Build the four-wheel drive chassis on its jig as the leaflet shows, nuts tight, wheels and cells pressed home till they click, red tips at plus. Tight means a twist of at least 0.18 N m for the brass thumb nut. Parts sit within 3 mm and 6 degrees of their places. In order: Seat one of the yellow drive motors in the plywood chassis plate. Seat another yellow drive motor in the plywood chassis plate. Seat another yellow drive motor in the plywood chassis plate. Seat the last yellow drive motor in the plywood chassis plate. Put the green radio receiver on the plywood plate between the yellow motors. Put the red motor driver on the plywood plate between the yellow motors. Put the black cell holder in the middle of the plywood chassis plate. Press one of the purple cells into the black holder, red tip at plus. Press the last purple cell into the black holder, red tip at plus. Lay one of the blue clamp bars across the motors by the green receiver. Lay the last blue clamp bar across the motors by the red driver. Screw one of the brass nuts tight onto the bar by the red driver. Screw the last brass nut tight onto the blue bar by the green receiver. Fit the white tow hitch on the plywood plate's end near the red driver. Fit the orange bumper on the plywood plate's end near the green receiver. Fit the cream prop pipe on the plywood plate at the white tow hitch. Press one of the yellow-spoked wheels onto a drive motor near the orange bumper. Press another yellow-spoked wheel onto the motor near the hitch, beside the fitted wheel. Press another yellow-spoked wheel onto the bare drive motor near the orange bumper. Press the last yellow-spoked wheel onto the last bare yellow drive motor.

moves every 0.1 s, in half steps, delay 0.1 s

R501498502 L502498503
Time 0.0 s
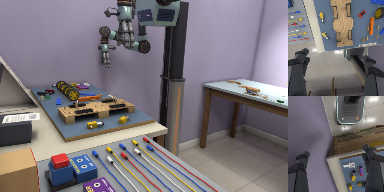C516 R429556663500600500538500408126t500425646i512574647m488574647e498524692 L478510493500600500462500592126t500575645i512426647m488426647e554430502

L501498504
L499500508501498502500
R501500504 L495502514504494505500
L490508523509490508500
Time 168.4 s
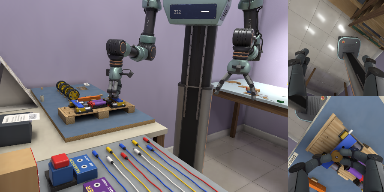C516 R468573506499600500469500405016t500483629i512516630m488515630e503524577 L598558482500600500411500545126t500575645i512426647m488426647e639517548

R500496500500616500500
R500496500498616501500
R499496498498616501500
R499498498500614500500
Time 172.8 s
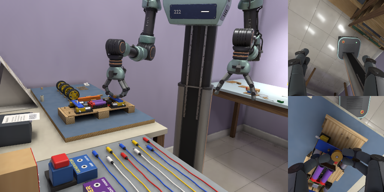C516 R467573506500600499595500468024t500479629i512521630m488520630e502524577 L598558482500600500411500545126t500575645i512426647m488426647e639517548

R501500502500392500500
R501498502500430500500
hold
hold
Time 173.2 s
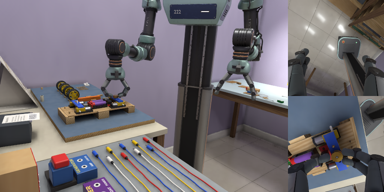C516 R467573506500600500596500528024t500479629i512521630m488520630e502524577 L598558482500600500411500545126t500575645i512426647m488426647e639517548

hold
Rt500505500i500495500m500495500
R501500502501502502500
R501500502501506502500i500495500
R501498502500516500500t500501499i500498499m500498499
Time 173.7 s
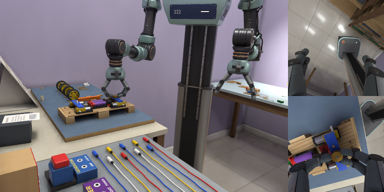C516 R467573506500600500596500527018t500482630i512518631m488518631e502524577 L598558482500600500411500545126t500575645i512426647m488426647e639517548

R501498502500540500500t500508494i500493496m500492496
R501500502500564500500t500515490i500487493m500487493
R501498502498586501500t500516489i500486492m500486492
R501498502498600501500t500517490i500484492m500484492
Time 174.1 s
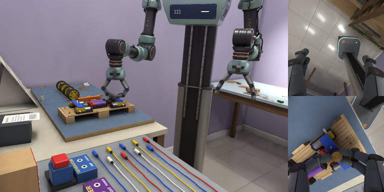C516 R468573506500600500600500493017t500483629i512517630m488517630e502524577 L598558482500600500411500545126t500575645i512426647m488426647e639517548

R501498502500606500500
R501498502500608500500
R501498502500608500500t500517489
R501498502500608500500
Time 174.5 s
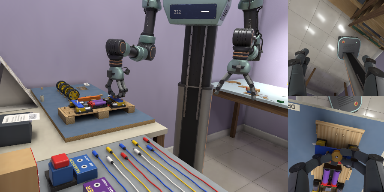C516 R468573506500600500567500425017t500483629i512517631m488517631e502524577 L598558482500600500411500545126t500575645i512426647m488426647e639517548

R501498502500608500500
R501498502501608502500
R500498500501606502500
R500498500500608500500
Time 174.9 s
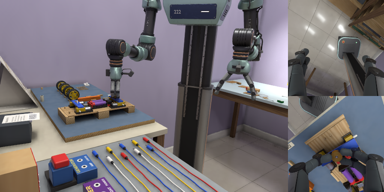C516 R468573506500600501495501400017t500483629i512517631m488517631e502524577 L598558482500600500411500545126t500575645i512426647m488426647e639517548

R500498500500608500500
R500498500500608500500
R500498500500608500500
R500498500500608500500
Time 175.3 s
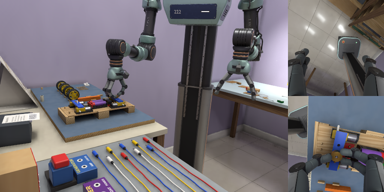C516 R468573506500600500426501432017t500483629i512517631m488517631e502524577 L598558482500600500411500545126t500575645i512426647m488426647e639517548

R500498500500608500500
R498498501500602500500
R498498501500564500500
R498498501500526500500
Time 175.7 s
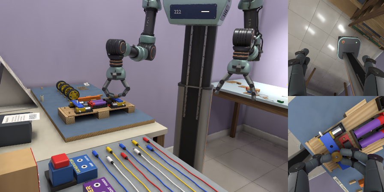C516 R468573506500600500400500499017t500483629i512516631m488517631e502524577 L598558482500600500411500545126t500575645i512426647m488426647e639517548

hold
hold
R500498503500534500500
R498498501500562500500
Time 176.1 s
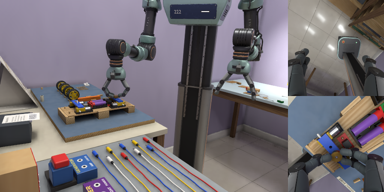C516 R468573506500600500400500506017t500483629i512516631m488517631e502524577 L598558482500600500411500545126t500575645i512426647m488426647e639517548

R500498503500548500500
hold
hold
hold
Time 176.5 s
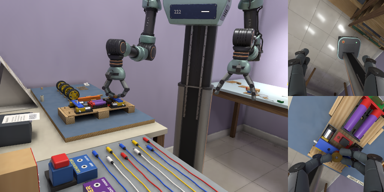C516 R468573505500600500405500532017t500483629i512515631m488518631e502524577 L598558482500600500411500545126t500575645i512426647m488426647e639517548

R501500504500518500500t500517490m500483490
R501500504500534500500
R501500504502526499500
hold
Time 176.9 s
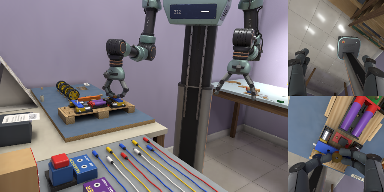C516 R468573505500600500411500545016t500483629i512514631m488518631e503524577 L598558482500600500411500545126t500575645i512426647m488426647e639517548

hold
R502498506500502500500t500513493i500491494m500486493
Rt500505498i500497498m500495498
Rt500499500i500501500m500501500
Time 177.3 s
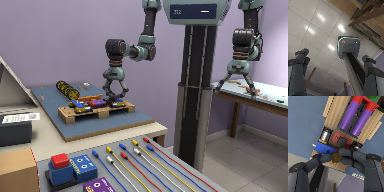C516 R468573505500600500412500547016t500483629i512514631m488518631e502524576 L598558482500600500411500545126t500575645i512426647m488426647e639517548

Rt500498500i500503500m500502500
Rt500496500i500504500m500504500
Rt500496500i500505500m500504500
Rt500491501i500511499m500506499
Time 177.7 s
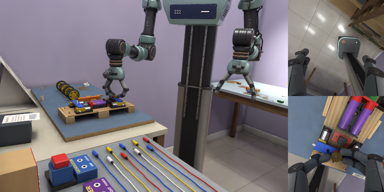C516 R468573506500600500412500547023t500479630i512517631m488521631e502524576 L598558482500600500411500545126t500575645i512426647m488426647e639517548

Rt500495500i500509500
Ri500505500
R501498502i500501500m500501500
hold
Rm500499500
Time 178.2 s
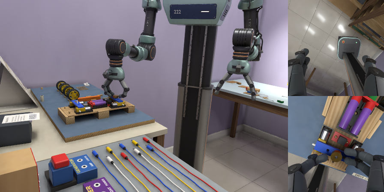C516 R468573506500600500412500547035t500474629i512526631m488526630e502524576 L598558482500600500411500545126t500575645i512426647m488426647e639517548

hold
R501496502
R501494502
R501480502
R501466502
R501454502
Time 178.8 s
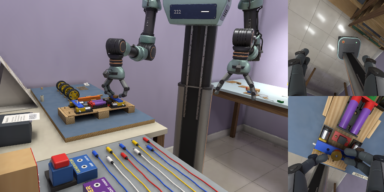C516 R468572506500600500412500547034t500474630i512526631m488525630e502524576 L598558482500600500411500545126t500575645i512426647m488426647e639517548

R501456502
R500470503
hold
hold
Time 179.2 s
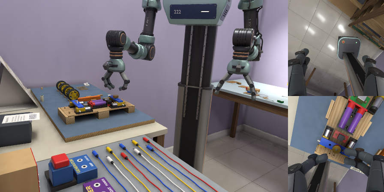C516 R468564506500600500412500547034t500474630i512526631m488525630e501523575 L598558482500600500411500545126t500575645i512426647m488426647e639517548

hold
B500497495
B499490481
B498481463
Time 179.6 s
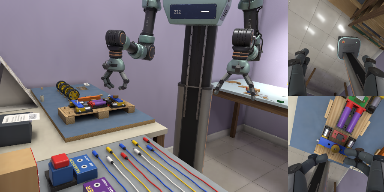C516 R467563507500600500412500548034t500474630i512526631m488525630e501523576 L597558482500600500411500546126t500575645i512426647m488426647e639517548

B498475451
B498474451
B498479462
B499488479
